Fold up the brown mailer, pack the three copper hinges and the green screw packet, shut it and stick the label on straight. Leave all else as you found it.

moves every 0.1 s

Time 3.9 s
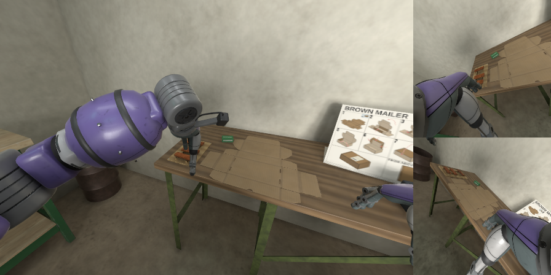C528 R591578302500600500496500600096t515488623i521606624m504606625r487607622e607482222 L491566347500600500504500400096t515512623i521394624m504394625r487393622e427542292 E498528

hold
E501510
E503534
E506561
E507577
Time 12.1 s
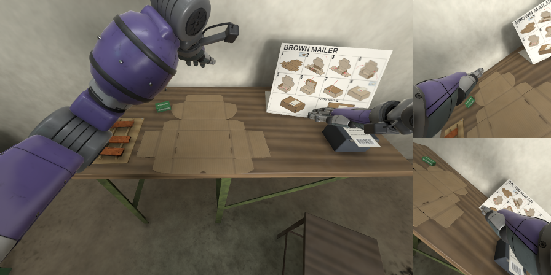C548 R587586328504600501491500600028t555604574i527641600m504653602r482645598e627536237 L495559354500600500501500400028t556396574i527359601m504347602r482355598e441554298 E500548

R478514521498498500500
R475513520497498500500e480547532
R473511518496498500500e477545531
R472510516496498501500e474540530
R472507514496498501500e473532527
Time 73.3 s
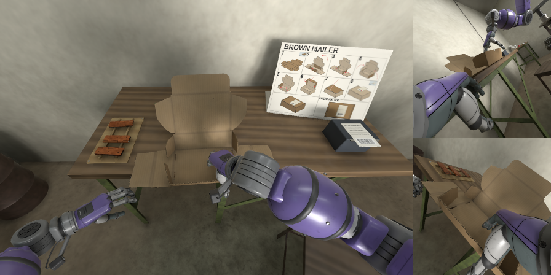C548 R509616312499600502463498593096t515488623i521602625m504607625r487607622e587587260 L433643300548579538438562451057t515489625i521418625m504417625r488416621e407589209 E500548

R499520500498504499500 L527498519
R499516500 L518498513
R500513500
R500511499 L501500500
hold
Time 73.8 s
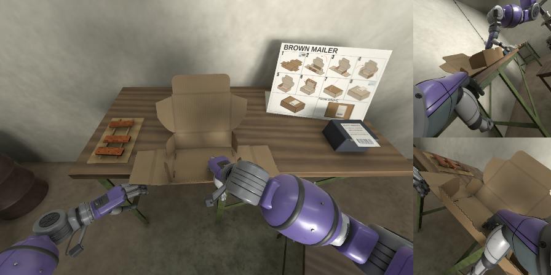C548 R509622313499600503466497594096t515488623i521602625m503606624r487607622e585590258 L440643306548579538438561451057t515489625i521418625m504417625r488416621e409591212 E500548

R501509500
Ri500505498
hold
Ri500506498m501502502
Ri500505498
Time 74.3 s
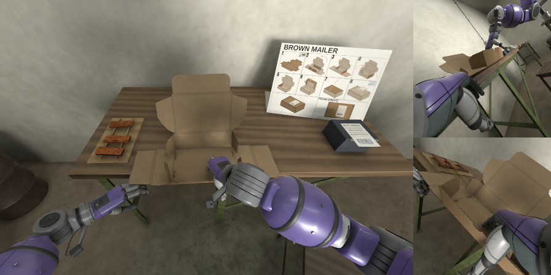C548 R509622313499600504466496594096t515488623i521605624m504605625r487607622e585590258 L440643305548579538438561451057t515489625i521418625m504417625r488416621e409591212 E500548

Ri500502499 L500500500
hold
Rm501503501
hold
hold
hold
Rm501504501
hold
hold
hold
Rm501504501
hold
Rm501505501
hold
Rm501505501
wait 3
Rm501506500
hold
hold
Rm501506500
Lr499500500
hold
Rm501506500
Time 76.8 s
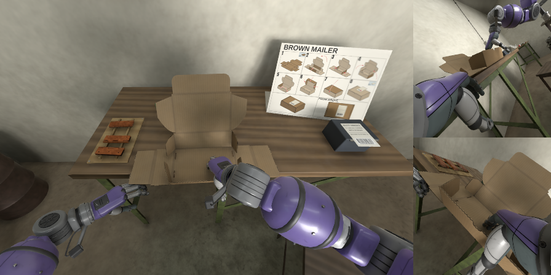C548 R509622313499600504467495594096t515488623i521606624m504606626r487607622e586590258 L440643305548579538438561451057t515489625i521418625m504417625r488416621e409591212 E500548

hold
Rm501507500
Lr501500500
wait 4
Rm501507499
hold
hold
hold
Rm501502501 Lr499500500
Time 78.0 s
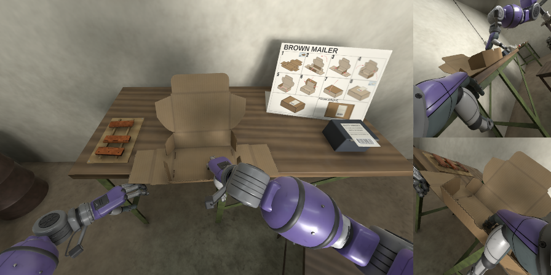C548 R509622313499600504466496594096t515488623i521606624m504610624r487607622e586590257 L440643305548579538438561451057t515489625i521418625m504417625r487416621e409591212 E500548

Rm501501501
Rm501500501
Rm501499501
Rm501499502
Rt500502501i500498501m500495502r500497500 Lr501500500
R501507501495498498500m500494502 L499500505
R501508502495496498500t500504502i500495502 L499496509
R502508503496495499500i500496501m500493501r500497500e504494507 L499480508500502499500
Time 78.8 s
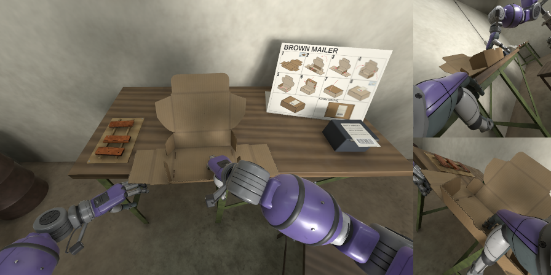C548 R509622313499600504463496593096t515491624i521603625m504606624r487604622e586589258 L440641307548579538438561451057t515489625i521418625m504417625r488416621e409591213 E500548

R502508503496495499500t500506502i500497501m500497501r500494500 L500462504500504499500
R502508502495495499500t500517503i500492502m500495502 L505454503500506500500
R502508502495495499500t501524503i500489502m500494502 L512455506500509501500e477481508
R502508502496495498500t501532500i500483502m501491502 L519459511499513501500
R502509502496495498500t501532497i500481502m501490502 L522465516499515501500
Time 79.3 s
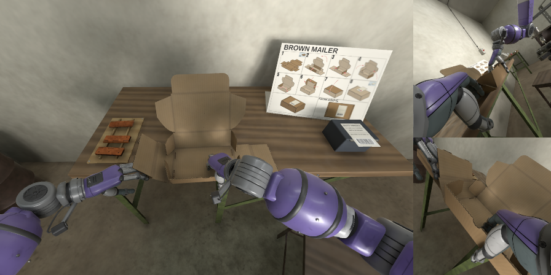C548 R509621316499600504456496590059t516522627i521594627m503599625r487599622e588587260 L446619310553580529430560462056t515489625i521418625m504418625r488416621e399583217 E500548

R502509501496495498500 L525468522499517501500
R502510501495495498500t501517493i500478499m501483499r500497500 L526470527499518502500
R502510501495495498500t500504496i500483499m501486499r500496500 L525470531499518502500m500498500
R503510501495495498500t499491499i501487498r500490500 L523471532499516502500
R503510501496495497500t498478500i501496498m500501500 L522477530500514502500
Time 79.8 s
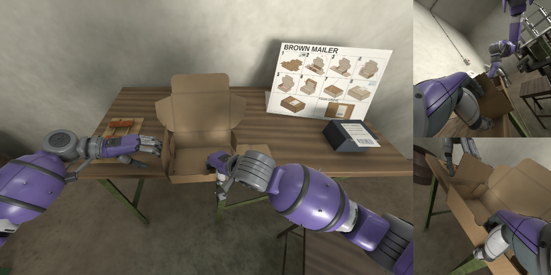C548 R509621317497600503449496586046t517525624i520589626m504583624r487591622e590585261 L459604324556582510419557484057t515489625i521418625m504418625r488416621e399581244 E500548

R503510501496495497500t497482500i501493499m500500501r500491500 L522482527500513503500
R502509501496495498500t498486499m499502501r500496500 L524490520500509504500
R502509501496495498500t499498499i501495500m499500501r500499500 L526496513500505506500
R501509501497495497500t500502500i501494500r500497500 L528505507499502510500i499498500
R501509501497495497500t500504500i501497500m500501501r500494500 L526510504499500513500i499496500
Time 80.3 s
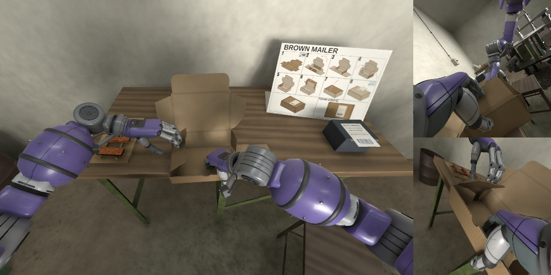C548 R509622319498600503442497581058t515510624i520586625m504579624r487584622e591583263 L472601331547588502412547494056t515489625i521420625m504417625r488416621e407579262 E500548

R502509501t500511500i501494501m500499501 L518509502500499510500m499498501
Rt501516499i501491501m500498501 Li500496500
Rt500511500i500493501m500499501
Ri500492500m500497500r500496500 Li501500500
R502509499t500504500i500493500 Li500502500m500496501
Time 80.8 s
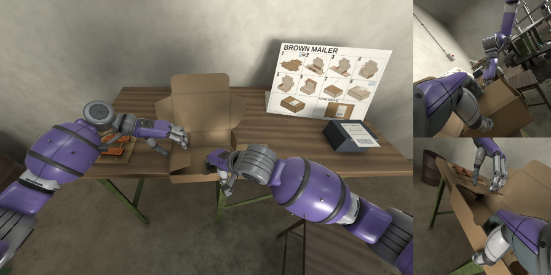C548 R509621319498600503441496580049t516518624i520585625m504578624r487578622e591583264 L474602331541591503409541494057t515489625i521416625m504418625r488416621e408579264 E500548

R502502498t499501500i501495500m500500501r500499500
R502492496496499498500t499495500i501498500m500505501r500506500
R503472497497497498500t499490500i501501500m500508501r500509500 Lm500496501
R505452500499494499500t500490500i500504500m500507500r500508499
R508448503500493500500t500494500
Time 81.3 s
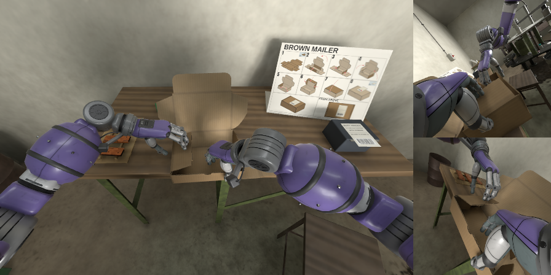C548 R511608318500600501436499577061t515509624i521585625m504585625r487586622e592579267 L474602331541591503409542494058t515489625i521417625m504415626r488416621e408579264 E500548

R513452507500492501500
R524460515502490503500 Lm500501500
R533465523504488505500
R538468528505487506500 Lm500502500
R539469530505487507500
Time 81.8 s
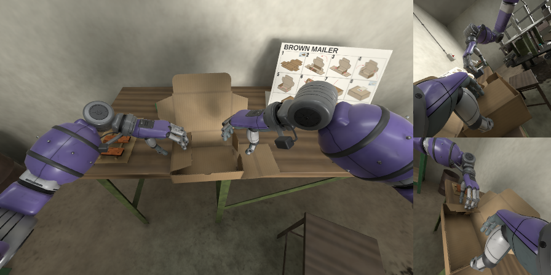C548 R525588328492599506423490562063t515508624i521586625m504586625r487587621e603565268 L474603331541591503409542494058t515489625i521417625m504415625r488416621e408579264 E500548

R537470532505486507500 Lm501502500
R535472535505486507500
R529475540505489507500 Lm501502500
R522480545504492506500 Lm500502500
R515484551504494506500 Lm500502500
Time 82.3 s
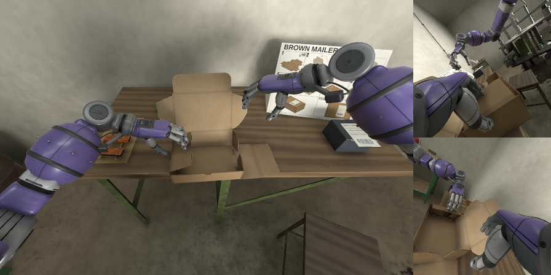C548 R540574350477597511414475545063t515508624i521586625m504586625r487587621e604558272 L474603331541591503409542494058t515489625i521417625m504416625r488416621e408579264 E500548

R510489555504496506500 Lm500503500
R506495555504497506500
R502500555503498505500
R495506550
R488511541501500500500
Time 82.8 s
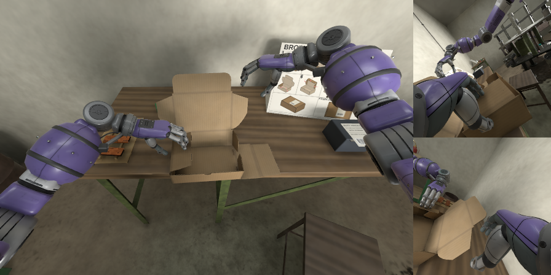C548 R540573377468594513415465539063t515508624i521586625m504586625r487587621e585552291 L474603331541591503409542494057t515489625i521417625m504417625r488416621e408579264 E500548

R480511528
R474508515
R466504504
R462501497e495508500
R469497490500500499500
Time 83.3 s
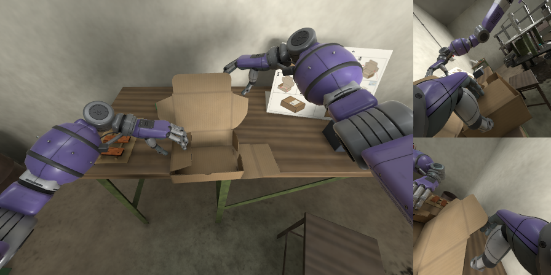C548 R524575381469594514415466539063t515508624i521586625m504586625r487587621e573549297 L474603331541591503409542494057t515489625i521417625m504417625r488416621e408579264 E500548

R481494484 Lm500503501
R493489474
R500486465
R503485461 Lm500502500
R502487460
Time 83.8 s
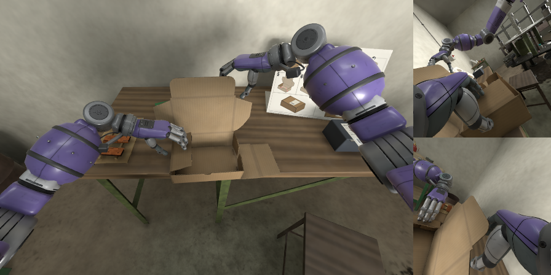C548 R522569365469594515415466539063t515508624i521586625m504586625r487587621e585555290 L474603331541591503409542494057t515489625i521417625m504418626r488416621e408579264 E500548

R502490462 Lm500501499
R502491464
R502493466
R502495467
R501497480
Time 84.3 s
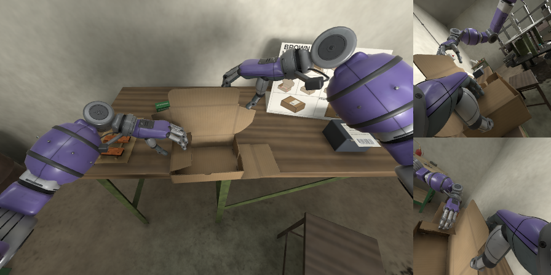C548 R523565347469594515415466539063t515508624i521586625m504586625r487587621e597558280 L474603331541591503409542494057t515489625i521417625m504418625r488416621e408579264 E500548

Lm501501500
Lm501500500
hold
hold
hold
R500500499 Lm499500500
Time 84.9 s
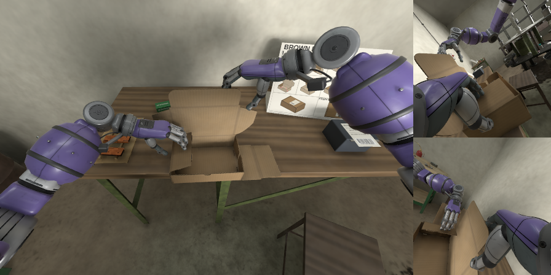C548 R523565347469594514415466539063t515508624i521586625m504586625r487587621e598559279 L474603331541591503409541494057t515489625i521417625m505418625r488416621e408579264 E500548

hold
R501500499
Li501500500
Lm500500501
hold
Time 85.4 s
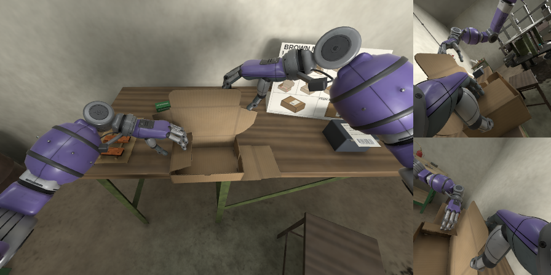C548 R523565346469594514415466539063t515508624i521586625m504586625r487587621e599559278 L474603331541591503409541494057t515489625i522417625m504417625r488416621e408579264 E500548

L503504501499501502500
L509511504499502505500
L511517504500502508500t500498500i499502500m500501500r500502500
L507520503500501512500t500493500i499504500m500502500
L503519501499500513500t501485498i499508499m500504499r500504500
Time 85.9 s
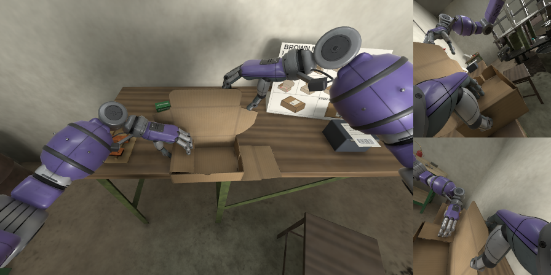C548 R523565346469594514414466539063t515508624i521586625m504586625r487587621e598559278 L477610332529596501404529496050t515485625i521420625m504419625r488418621e411578267 E500548

L501515500499500511500t501477496i500513499m500507499r500507500
L500511500500500509500t501488498i500507499m500505499
L499510500500500507500t500493499i500507499m500507499r500507500
L498508500500499506500t500498500i500508499m500505500r500507500
L497508500500500505500
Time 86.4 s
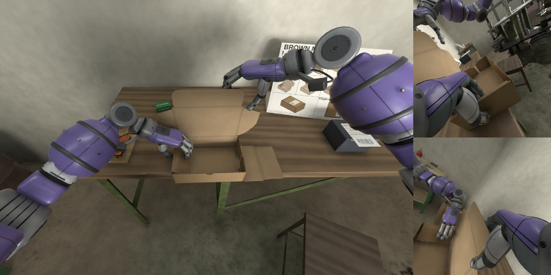C548 R523565346469594514414466539063t515508624i521586625m504586625r487587621e598559278 L476615332515599501401515495030t515473623i521429624m504427624r488429621e412577269 E500548

L497509500499500507500t500496500i500506500m500503501r500504500
L498514500499500512500t500495499m500503500r500503500
L498514500500500512500t500494499i500504500m500504500r500503500e502495507
L499508500500500507500t501493498i500505499m500504499r500504500
Lt500496500i500504500m500503500r500501500
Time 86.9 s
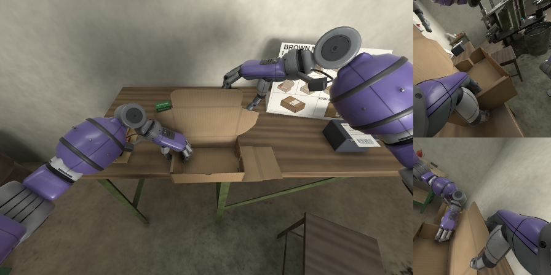C548 R523565346469594514414466539063t515508624i521586625m504586625r487587621e598559279 L475619332500600500400500495024t516470623i521432625m504431625r488432622e412576272 E500548

Lt500499500i500502500m500501500r500501500
Lt500501501i500501500
Lt500498500i500503499r500502499
Lt500497499
L497501499t501488497i500507499m500503500
L496501499t502483495i499509498m500505499
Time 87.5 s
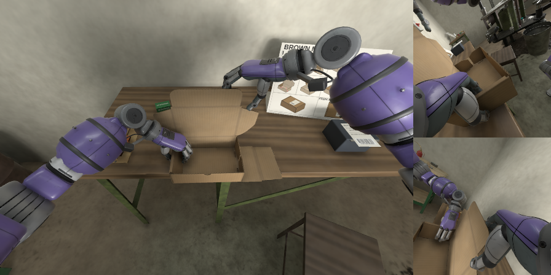C548 R523565346469594514414466539063t515508624i521586625m504586625r487587621e598559278 L475620332500600500400500495024t515471623i521432625m504431625r488433621e412576272 E500548

L495501500t502481494i499511497m500506498
L496501500t502481494i499512497m500507498r500502500
L496500500t502480493i500513496
L496499500t502479493i500514496m500507498r500503500
L497499500t502478492i500514496m500508498r500503499
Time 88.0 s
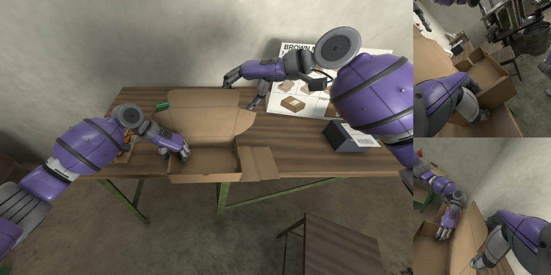C548 R523565346469594514415466539063t515508624i521586625m504586625r487587621e598559278 L473619332500600500400500495021t515469623i521434624m504433625r488433621e411575271 E500548

L498498500t503477492i499515496r500504499
Lt503475491i499515496m501508498
L501498500t503475490i499515496m501508498
L501498500t503475490i500516495m500508498r500503500
Li500516494m500508497
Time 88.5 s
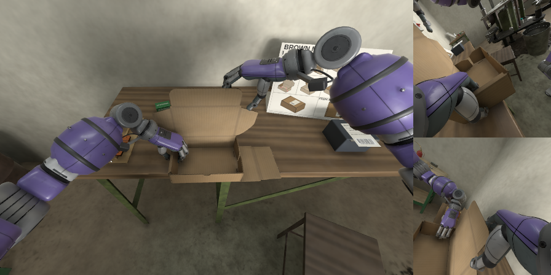C548 R523565346469594514414466539063t515508624i521586625m504586625r487587621e598559278 L472619332500600500400500495010t516463622i521438624m504437624r488437621e411575271 E500548

Li499516495m500508498r500503500
Lt502481492i499515495m500507498
hold
Lt502479491i499515494m500508497r500503499
hold
L500499500
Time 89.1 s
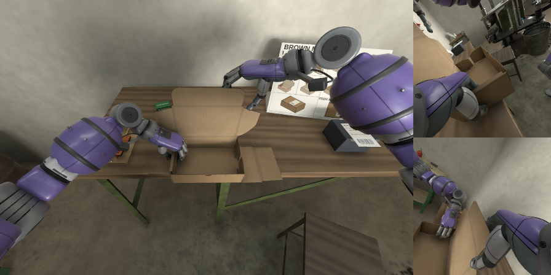C548 R523565346469594514414466539063t515508624i521586625m504586625r487587621e599559278 L472619332500600500400500495004t515460622i521441624m503441624r487439621e411575271 E500548

Lt503478490i499516494m501508497
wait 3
Lt501488496i499508497m500504499r500501500
Lt500499500i499500500m499500500r500499500
Lt500501500i500499500m500499500
Lt500501500i501498500m500498500r500498500
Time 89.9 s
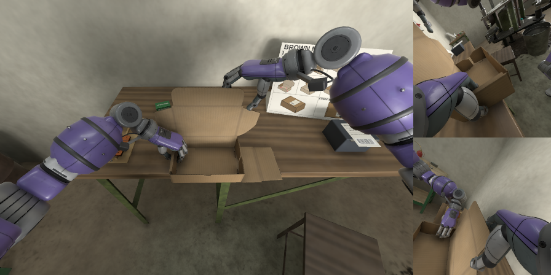C548 R523565346469594514414466539063t515508624i521586625m504586625r487587621e598559278 L472618332500600500400500495008t515462623i521440625m504439625r487439621e411575271 E500548

Lt500501499m501498499r500497500
Lt500502500i500498500m500497500r500497500
Li500498500m500498500r500499500
Lt500501500m500499500
R512499501500501500500t500503500i500498500m500499500r500497500e508496495 L500492500500500498500t500504501
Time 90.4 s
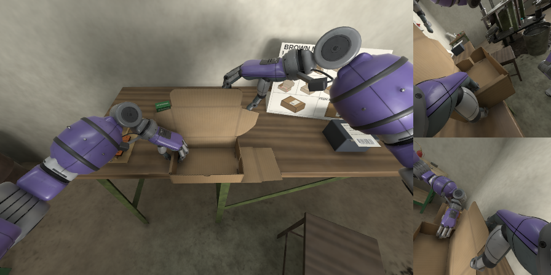C548 R523565346469594514414466539063t515508624i521586625m504586625r487586621e599559278 L472618332501600500400501495013t515464623i521437625m504436625r487436621e411575271 E500548

R532498503500503500500t501510500i500494500m500497500e517493487 L499477500500501494500t500505501i500499500m500499500r500499500
R547498504500504500500t501519498i500489499m500494499 L499466499501502492500t500505501r500499501
R549499502t501522497i500488499m500493499 L499463499501502491500i500499501
R542503500500500500500t499493500i500503500m500501500 L501469500500501489500t500502501
R531509496m500503501 L505480501500500486500i500499500
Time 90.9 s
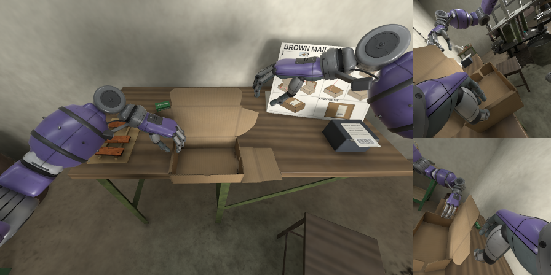C548 R545565347469594515416466542044t515521624i521578625m504581625r487584621e607556271 L473602332517598501402517497020t515470624i521436626m504436625r487435622e408572271 E500548

R522518491500498501500 L508490501500499484500
R515529486501495501500 L509494501500499483500
R512538482501494501500 L509495501501499482500
R510544478500493502500 L508496500501498482500
R510548475500493502500 L505498500500498483500
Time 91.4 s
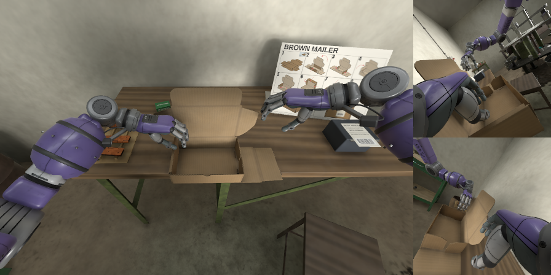C548 R552583338465593513413463534057t515511624i521583625m504583625r487584621e612561260 L478598332547588503412547495020t515471624i521435625m504435625r487435622e409578266 E500548

R510549475501492502500e505512475 L502499500501498483500
R511549476501492502500 L500501500501498483500
R512549475500492502500 L497504500501498483500
R514544474500495502500 L497505500501499483500
R518538473501499503500 L497505500501499483500
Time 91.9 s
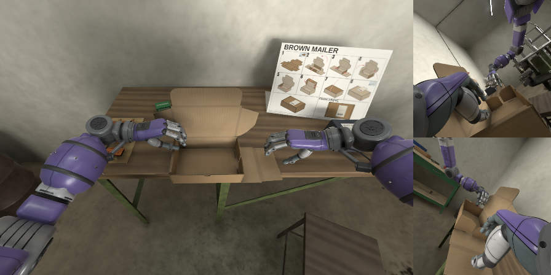C548 R559607325460591510412458523057t515511624i521583625m504583625r487584621e613568247 L479599333572569506431572494020t515471624i521435625m504435625r487435622e414586261 E500548

R525531470502504504500 L498506500501499487500
R531525466502509506500 L500508499
R533521465502511507500 L501509500
R531520467502511507500e505496458 L502509500500500500500
R525524472502510506500e499503466 L502509500
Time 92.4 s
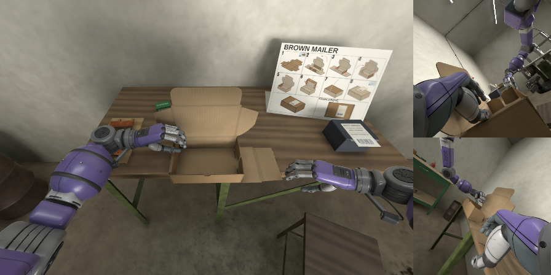C548 R575619308452585522422447535057t515511624i521583625m504583625r487584621e617567226 L479602333578563507438578494018t515468624i521435625m504435625r487435622e418589259 E500548

R517528480502508505500e492512476 L501510500t500502500
R507535486502506505500e485521486 L501509500
R501544490502506505500e478529494 L501508500t500508501
R497544494502505504500e477529499 Lt500511502
R495536497502504503500e480524503 Lt499513502
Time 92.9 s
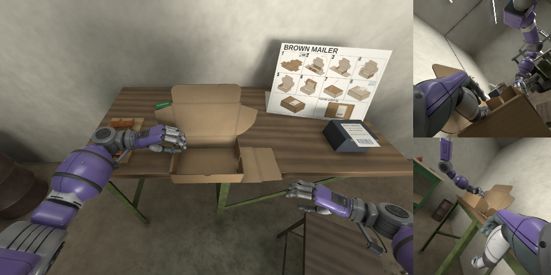C548 R577639303448579531432439541057t515511624i521583625m504583625r487584621e609578219 L479603333577563508437578495012t516463622i521435625m504435625r487435622e418589260 E500548

R490525502501503502500 Lt499515503
R483513508 Lt499516503
R476503514 Lt499517503
R470498518 Lt499518503
R475497515 Lt499519502
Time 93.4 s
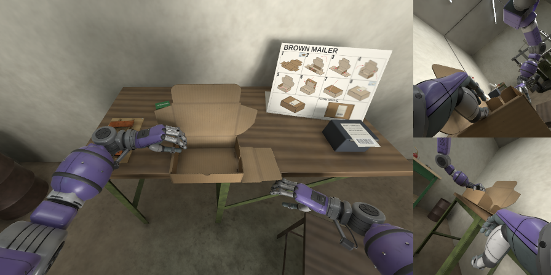C548 R565643308447579532433438541057t515511624i521583625m504583625r487584621e603585222 L479603333577563508437578495015t515465623i521435625m504435625r487435622e418589260 E500548

R487499508 Lt499520502
Lt499521502
R500500501 Lt499522502
Lt499522502
Lt499523502
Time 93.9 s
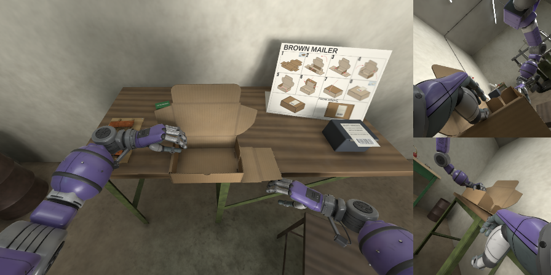C548 R564643309447579533433438542057t515511624i521583625m504583625r487584621e602586223 L479603333577563508437578495017t515468623i521435625m504435625r487435622e418589260 E500548

hold
L502507499499500501500t499523502
L510494498499501505500t499524502
L518481496499501509500t500526501i500497500m500497500r500497500e489493502
L518480496499501512500t502524499i500492500m500491500r500491500
